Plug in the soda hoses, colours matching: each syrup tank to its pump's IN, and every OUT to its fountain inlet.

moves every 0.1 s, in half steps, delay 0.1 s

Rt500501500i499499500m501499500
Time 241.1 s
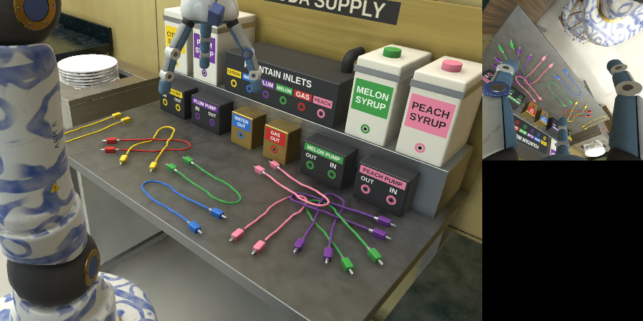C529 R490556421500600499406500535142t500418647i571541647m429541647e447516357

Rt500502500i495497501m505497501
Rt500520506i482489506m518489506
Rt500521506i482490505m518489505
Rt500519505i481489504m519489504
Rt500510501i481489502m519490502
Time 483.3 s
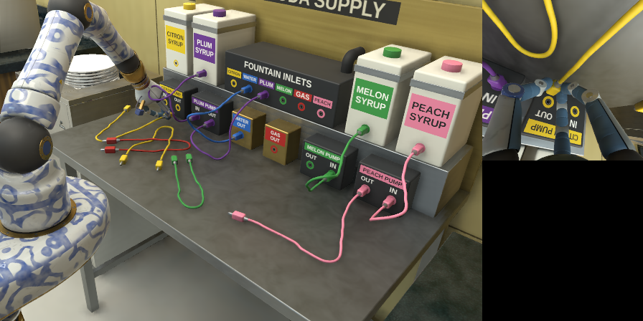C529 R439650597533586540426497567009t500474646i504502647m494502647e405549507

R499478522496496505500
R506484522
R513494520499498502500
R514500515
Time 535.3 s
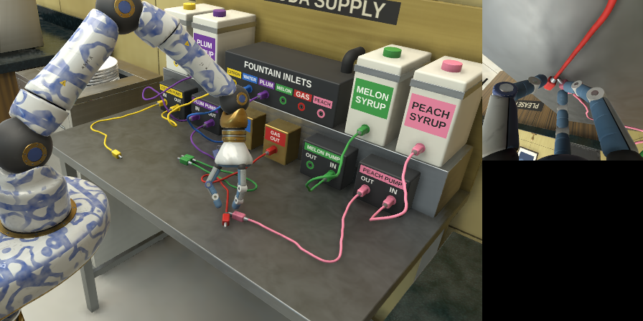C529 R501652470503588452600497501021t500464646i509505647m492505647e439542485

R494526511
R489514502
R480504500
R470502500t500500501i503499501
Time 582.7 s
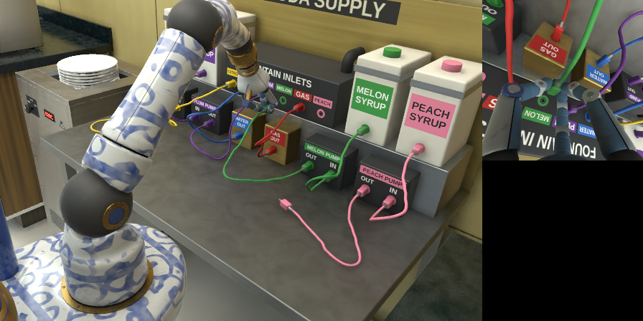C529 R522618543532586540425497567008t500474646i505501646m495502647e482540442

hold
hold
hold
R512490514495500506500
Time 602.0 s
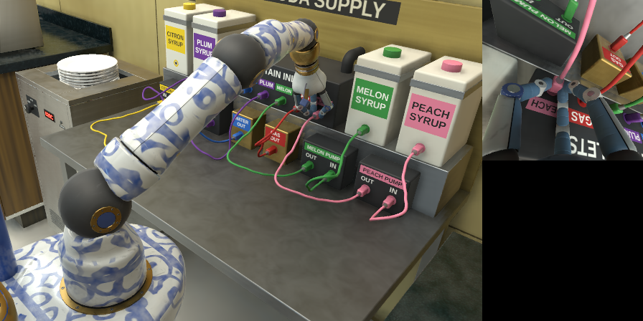C529 R555615531527591533427497568008t500474645i507501646m497502646e502553438

hold
R505496504
R500496497
R500496497
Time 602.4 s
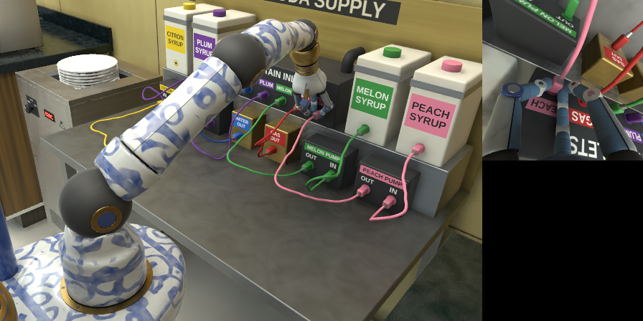C529 R556615531527590534427497568008t500474645i506501646m497502646e502553438

hold
R500494500
hold
Rt500508496i481491486m517490486
Rt500484499i502504500m495503500
Rm495503500
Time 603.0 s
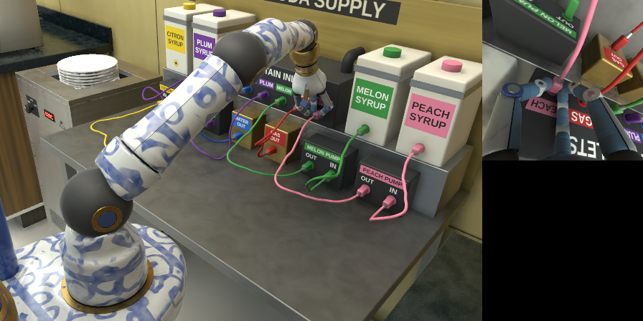C529 R555615531527590534426496567009t500473645i506501646m496502647e502552437

Rt500484499
Rt500497500m495503500
Rt500505501m493502501
Rt500509501m490502502
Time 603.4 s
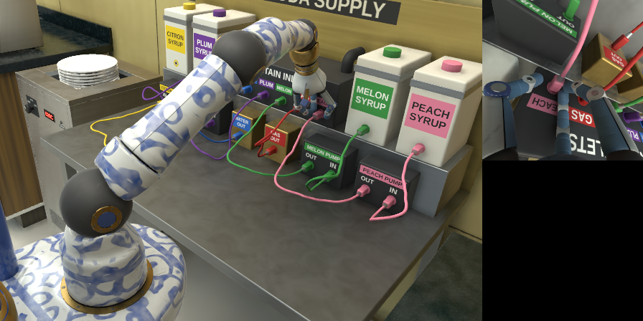C529 R555614531528590535426497567024t500458644i509505647m494505645e502551437

Rm489502503
Rm487501504
Rm487501505
Rm487500505
hold
Rm488499504
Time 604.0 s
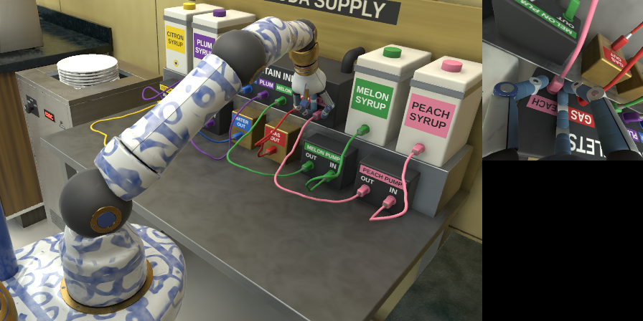C529 R555614531528590535426497567020t500466645i508505646m491505647e501551436

R502498501
R494482498m489499502
R484462488m491499501
R463450462m494501499
R444450435m503502498
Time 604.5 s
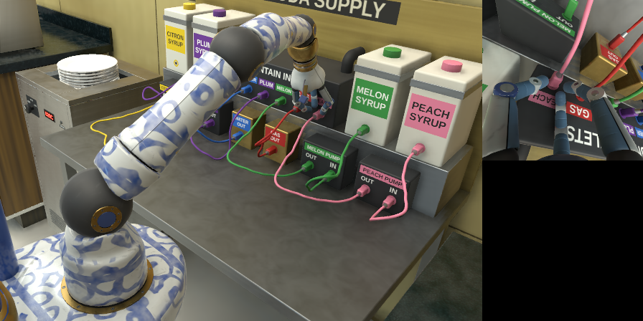C529 R554610530528589535426497567024t500466645i508505646m484503649e500548435

R431462413499504502500t500499501m507501498
R424480402496512505500t500498501m507501499e438422416
R425494401493528510500m505500499
R428500403490546513500
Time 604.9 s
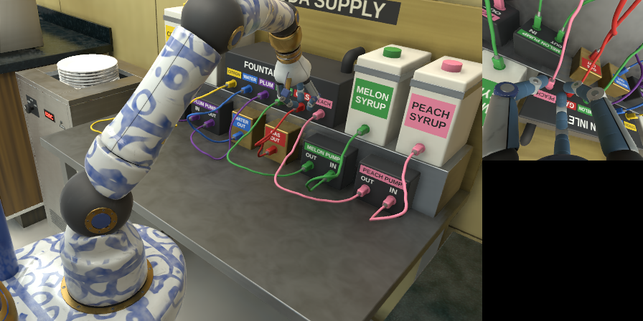C529 R540602513529590534429496570022t500466646i508505646m488505647e489531419

R432506411490558513500m502500500
R436512416490564513500
R438518420490568510500
R439524424489570504500
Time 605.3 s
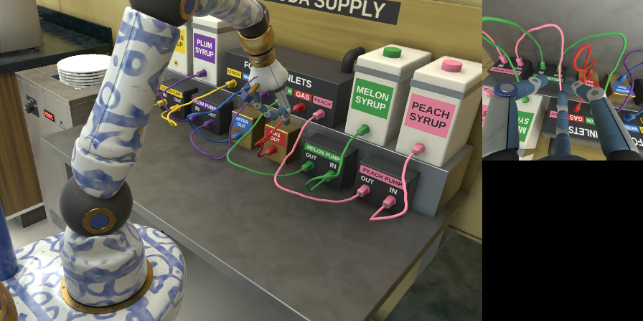C529 R526603493531593518462495592021t500465646i508505646m491505647e472522412

R442532431490572500500
R444544435491572496500
R447556440493570492500
R451566445493568490500
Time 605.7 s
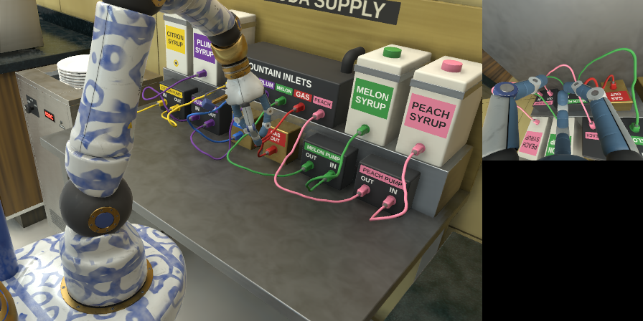C529 R514610477535594495513501599021t500465646i508505646m491505647e464519411

R458582456494566485500
R464592465495562484500
R472588474496550485500
R480576480497538488500e537530553
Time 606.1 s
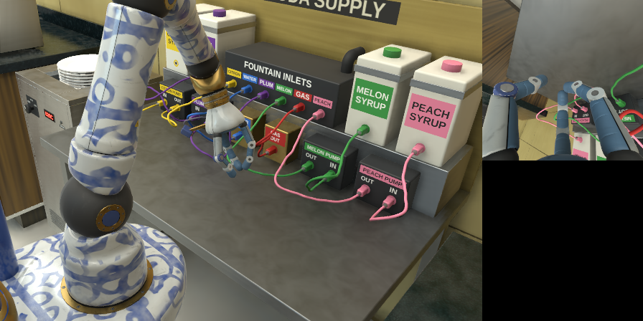C529 R504627467537589474557500582021t500465646i508505646m491505647e467522419

R487556488499524492500
R494536495501512496500
R497516498500504497500
hold
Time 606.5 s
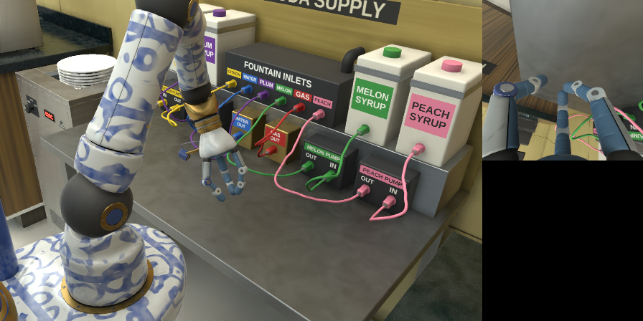C529 R501639464537586465572497569021t500465646i508505646m491505647e473527428

hold
hold
B500501500
R500500500 B500505500
B500511500
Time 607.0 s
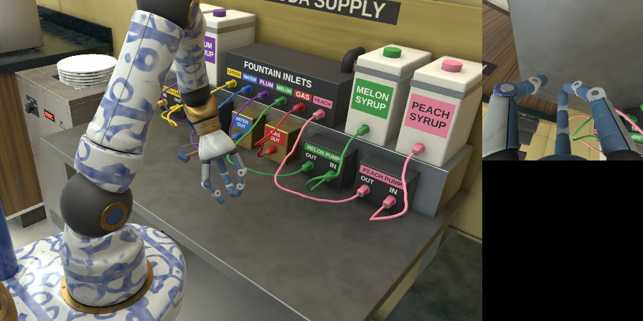C529 R501640463538586464572497569021t500465646i508505646m491505647e473528429

B500517500
B500523500
B500528500
B501533500
